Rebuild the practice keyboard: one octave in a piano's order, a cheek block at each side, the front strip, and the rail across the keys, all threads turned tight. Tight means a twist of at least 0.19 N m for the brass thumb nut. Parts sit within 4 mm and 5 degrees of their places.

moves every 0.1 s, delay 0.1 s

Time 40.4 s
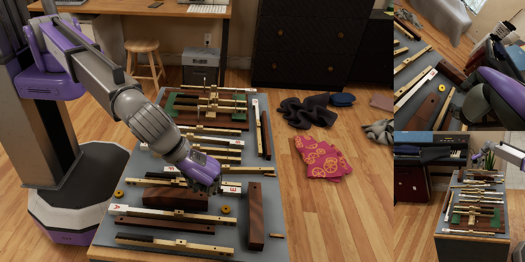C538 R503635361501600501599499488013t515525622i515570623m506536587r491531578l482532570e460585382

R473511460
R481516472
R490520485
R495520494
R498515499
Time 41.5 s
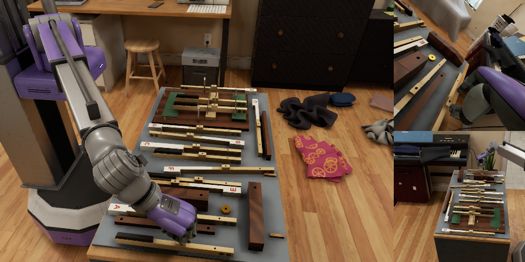C538 R490646342500600500599500487013t515525622i515570623m506536587r491531578l482532570e450595364

hold
R500498502
hold
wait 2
R499506501
R499512501
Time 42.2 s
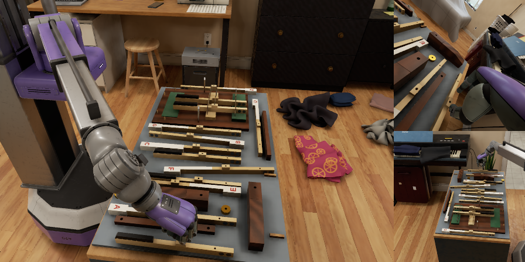C538 R490646342500600500599500487013t515525622i515570623m506536587r491531578l482532570e450595364

R499513501
R500510500
R500509501
R500508501
R499506501
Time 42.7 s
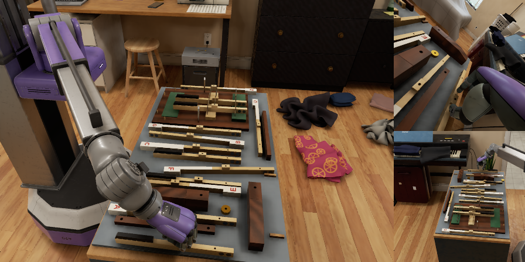C538 R490653342500600500599500487013t515525622i515570623m506536587r491531578l482532570e450600364

R499504500
R500502500
hold
R500500501
hold
Ri500501500
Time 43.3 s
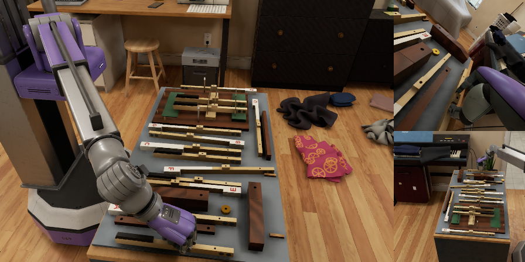C538 R490654342500600500599500487013t515525621i515570623m506536587r491531578l482532570e450602364

Rt500504500i500498500
Ri500494500
Ri500493499
Rt500504501i500497500
Rt500504500i500502500
Rt500504500
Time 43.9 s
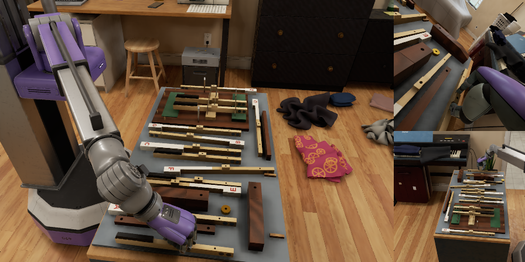C538 R490654342500600500599500487008t515528622i515567623m506536587r491531578l482532570e450602364

Rt500504499i500496500
Rt501512496i502486497m500499497r500499497l501500498
Rt502519493i503478495m500498496r500499496l502499496
Rt502520492i503479494m500498496r500499496
Rm500498496r500499496l502499496
Ri503479494m500498496r500499496l501499496
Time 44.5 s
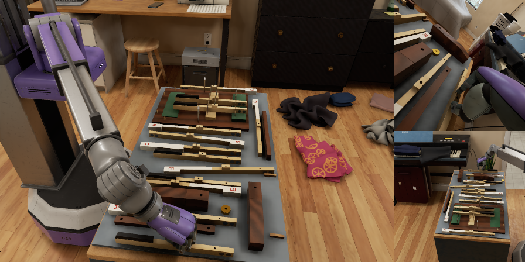C538 R490654342500600500599500487003t515532621i515565623m506534583r492530575l483531566e450602364

Rm500499496r500499496l501499496
Rm501499496r500499496l501500496
Rm501499496r500499496
R500496500t502519493m500499496r500499496l500500498
R500490500m500499496r500499496l500500498
R500481501
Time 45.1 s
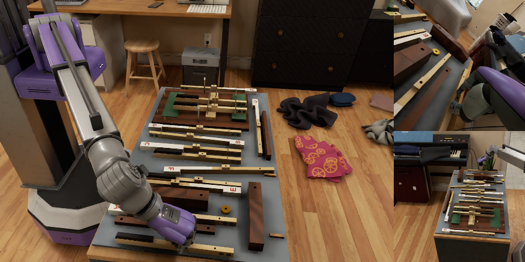C538 R490654342500600500599500487002t515532621i515565623m507532576r492528569l484530559e450602364

R500473501m500500497r500500497l500501499
R500467501
R500463501m500500497r500500497
R502463504
R505466508
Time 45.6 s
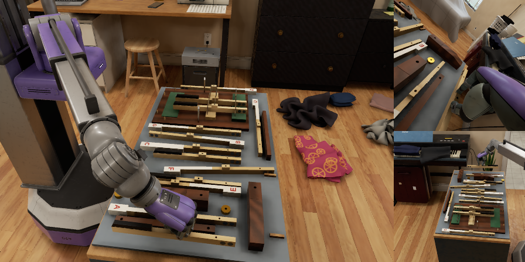C538 R490640342500600500599500487002t515532621i515565623m507532572r492528566l483531557e450590364

R512473518
R520481528500500501500
R527489539
R532495548500500502500
R533498553
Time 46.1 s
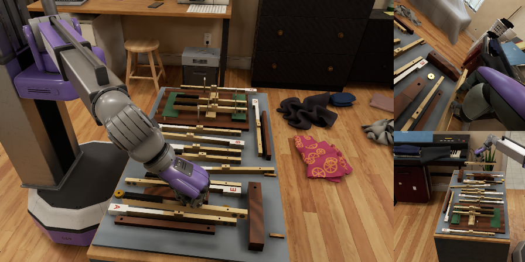C538 R498628353499600500599501487002t515532621i515565623m507532570r492528565l483531557e457579375

R532499555501499501500
R530499557501499501500
R528499559501500502500
R525498560
R522498561500500501500
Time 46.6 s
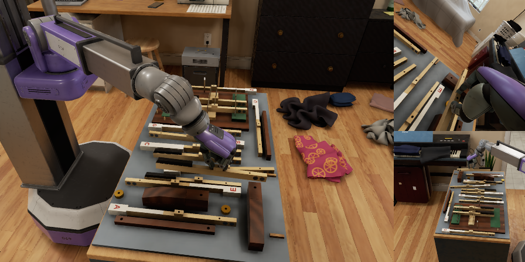C538 R515628382495600501599505487002t515532621i515565623m507532570r492528565l483531557e472578401

R519499561500500502500
R517499562
R515499563501499502500
R511498563
R508499563501500502500
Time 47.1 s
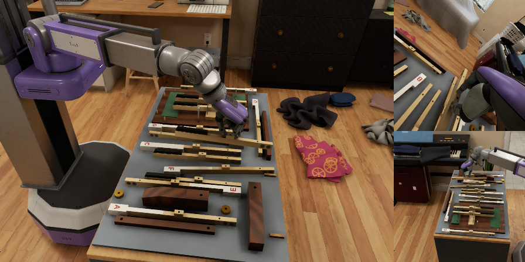C538 R525628415492600500599508487002t515532621i515565623m507532570r492528565l483531557e480578429

R505499563
R503499563501500502500
R500499564
R496499564501500502500
R493499563501500502500
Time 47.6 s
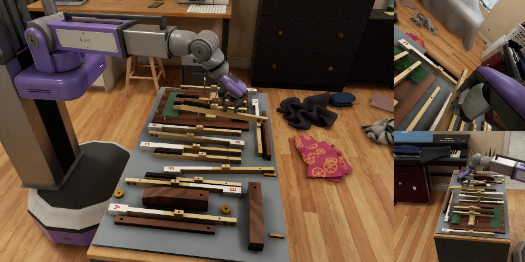C538 R527628448489599501599511487002t515532621i515565623m507532570r492528565l483531557e482577458

R490499563501499502500
R488500560501499502500
R488503553501500502500
R489506544
R491510531501500501500
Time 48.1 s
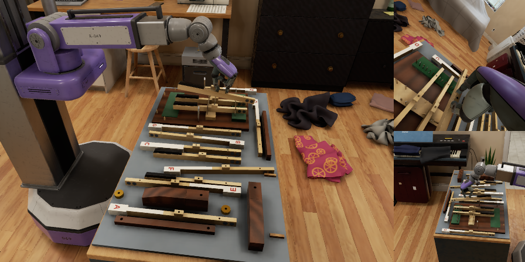C538 R522629480485599501598515487002t515532621i515565623m507532570r492528565l483531557e478577485

R494512518
R497511508
R499507502
R499504499
hold
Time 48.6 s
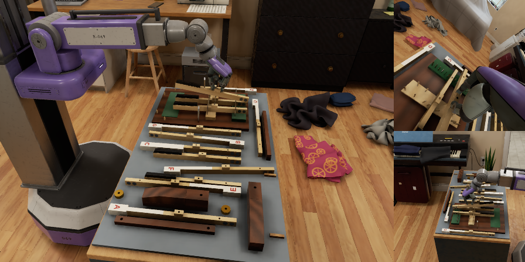C538 R520634490484599502598516487002t515532621i515565623m507532570r492528565l483531557e475582493

hold
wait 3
R499499499
R499499498
hold
hold
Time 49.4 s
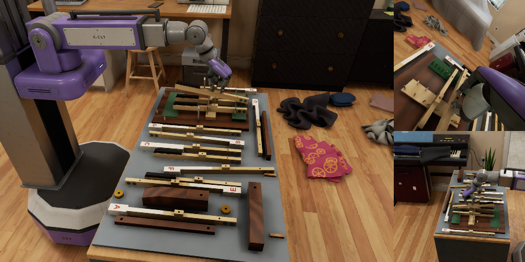C538 R520635489484599502598516488002t515532621i515565623m507532570r492528565l483531557e475582492

hold
R499500500
R498500500
R497502500
R498503500
R499504499501501499500
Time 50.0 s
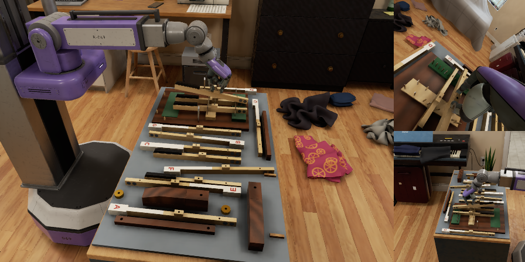C538 R519636489484599502598516488002t515532621i515565623m507532570r492528565l483531557e475583492

R499505499
R498505500500500498500
R497504500499500495500
R497504500499500493500
R496505500499500493500
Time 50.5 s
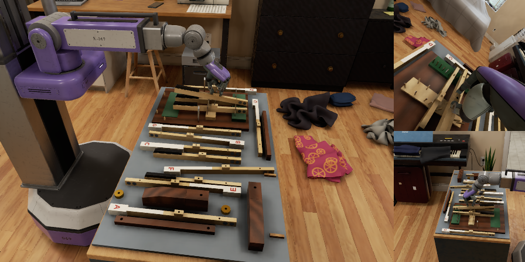C538 R519638489488599502598512487002t515532621i515565623m507532570r492528565l483531557e472586493

R496505500499500493500
R496504500499500493500
R497504500499500494500
R498505500
R499505500
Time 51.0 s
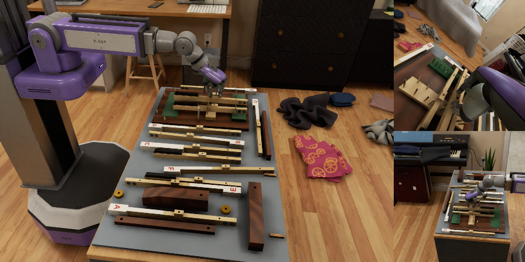C538 R517641489500600501599500487002t515532621i515565623m507532570r492528565l483531557e465591494

R500505500
R500505500
R499504500
R499504500
R500505499
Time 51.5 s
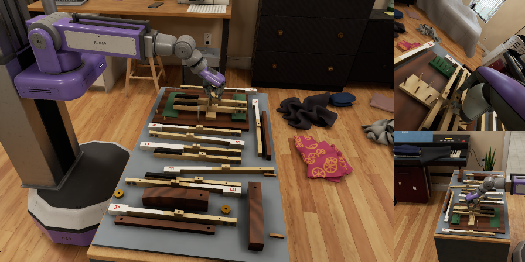C538 R517644490500600500599500487002t515532621i515565623m507532570r492528565l483531557e464593494

R500505499
R499505500
R499504500
hold
hold
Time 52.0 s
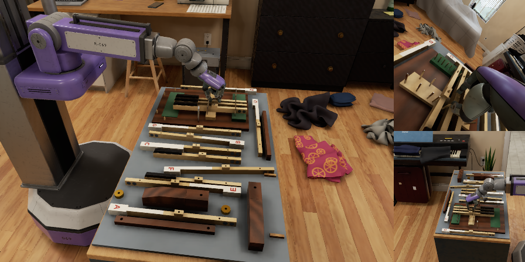C538 R517647490500600500599500487002t515532621i515565623m507532570r492528565l483531557e464595494

Rt502516494i503482495r500501499
Rt501507498i501492499r500500499
Rt500499500i500501500r500499500
Rr500499500
Rt500499500
Rt500499500i500501500
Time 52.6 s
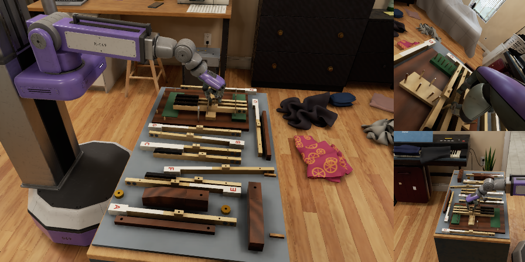C538 R517647490500600500599500487004t515530621i515567623m507532570r492527565l483531557e464595494

Rt500498500i500502500
Rt500497500i500503500
Ri500502500
Rt500497500i500500499
Ri500498500
hold
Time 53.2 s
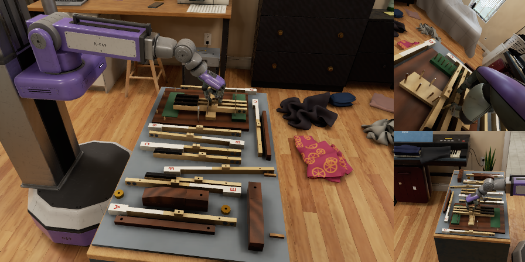C538 R517647490500600500599500487008t515527621i515569623m507532570r492527565l483531557e464595494

Rt501499500
Rt501500500
hold
hold
R499495500t500501500
R499490500
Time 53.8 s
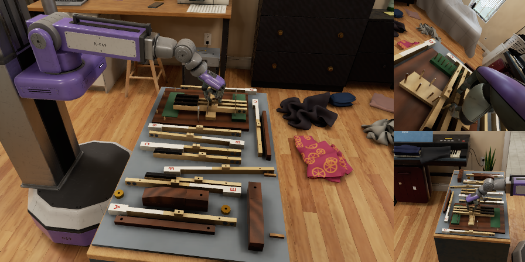C538 R517647490500600500599500487008t515526621i515568623m507532570r492527565l483531557e464595494

R500483498
R500478495t500498500i500501500m500500503r500500503l500500505
R500476485i500502500m499502511r499502508
R500479472t500498501m500502508l499501509
R500486456i500502500m500501505l499501506
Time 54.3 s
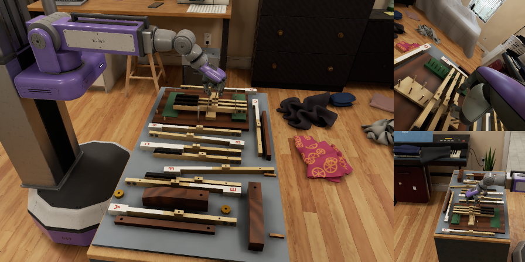C538 R518637485500600500599500487010t515525621i515569623m507533577r492528571l483531562e465588492

R499492445500499500500m500501503r500501503
R495496437r500501503l500501502
R492499433m500501503l500501502
R488499432m500501503r500502503l500501504
R485500433m499502505r500501502
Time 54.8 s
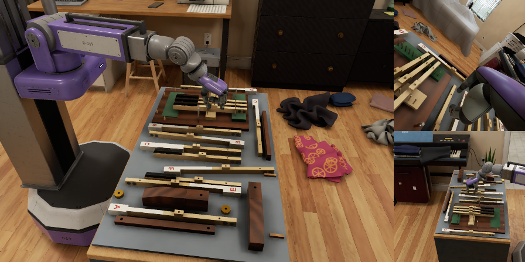C538 R516635455500600501599500488013t515525622i515570623m507534582r492530576l482532567e465585468

R481500436499500500500
R480503441
R481508451499500501500m500501501
R485514462
R490519478
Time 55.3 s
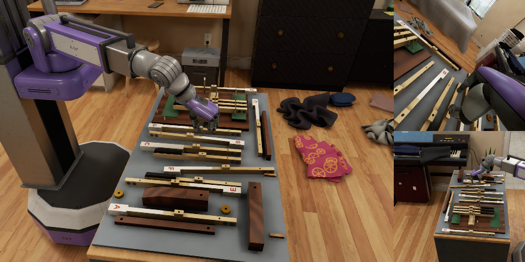C538 R506637425500600501599500488014t515525622i515570623m506536586r492531578l482533570e459587441

R495521489499500500500
R498518497
R499511500
R499506501
hold
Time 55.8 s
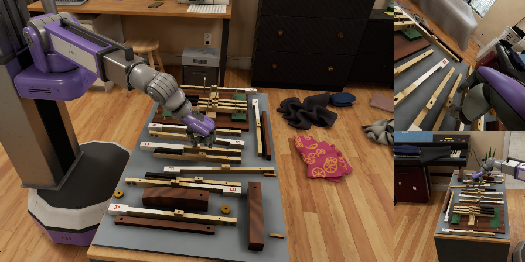C538 R504646420500600500599500488014t515525622i515570623m506537587r492531578l482533570e457594436

R500499500
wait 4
R500499501
hold
hold
hold
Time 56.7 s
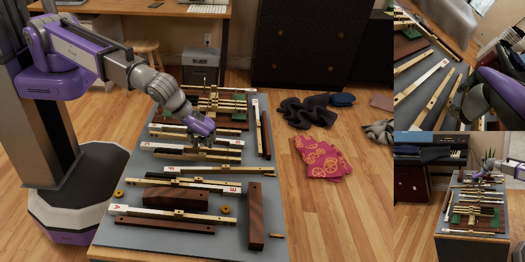C538 R504646420500600500599500488014t515525622i515570623m506537587r492531578l482533570e457594436

R498506500
R498512499
R498513499
R499511500
R499509500
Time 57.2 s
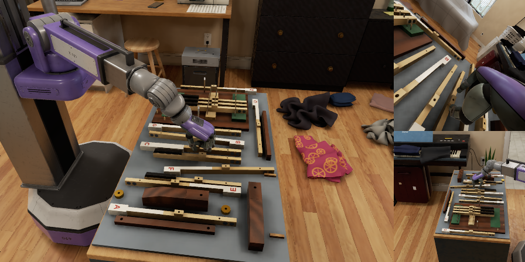C538 R504651420500600500599500488014t515525622i515570623m506537587r492531578l482533570e457598436

R500508500
R500507500
R500505500
R499502500
R499501500
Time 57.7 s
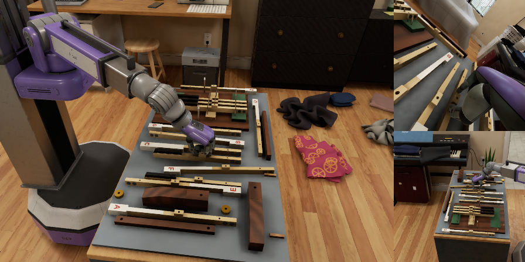C538 R504654420500600500599500488013t515525622i515570623m506537587r492531578l482533570e457601436

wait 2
Rt500503500i500494499
Rt500505500i500492499
Ri500494499
Rt500505500i500502500
Rt500505500
